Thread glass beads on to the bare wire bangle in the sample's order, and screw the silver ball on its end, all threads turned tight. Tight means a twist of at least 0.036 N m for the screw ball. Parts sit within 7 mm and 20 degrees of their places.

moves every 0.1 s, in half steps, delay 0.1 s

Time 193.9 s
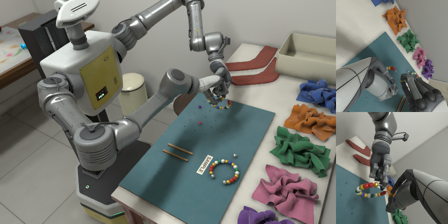C540 R537661455550586493576460552000t518541622i519564623m507549568r489546560e438628375 L532660463456521413440421512002t517462634i517437635m507451568r489453560e513600591

R510496520 Lt507485495
R501498507501500499500t500507498 Lt507485495
Lt507485495
Lt507485495
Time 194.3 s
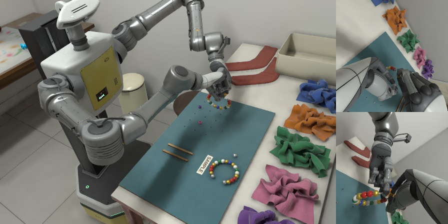C540 R539661457551586494575459551000t518541622i519564623m507549568r489546560e440628377 L532660463456521413440421512002t517462634i517437635m507451568r489453560e513601591

Rt500507497 Lt507485495
R500504497t500507497 Lt507485495
R504512496499498499500t500507497 Lt507485495
R506514497t500507498 Lt507485495
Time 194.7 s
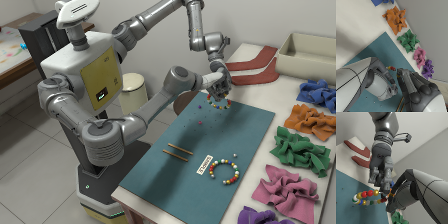C540 R540662457551586494575459552000t518541622i519564623m507549568r489546560e441629377 L532660463456521413440421512002t517462634i517437635m507451568r489453560e513601591

R506512497t500507498 Lt507485495
R504510499t500507498 Lt507485495
R504510499t500507497 Lt507485495
Rt500507497 Lt507485495
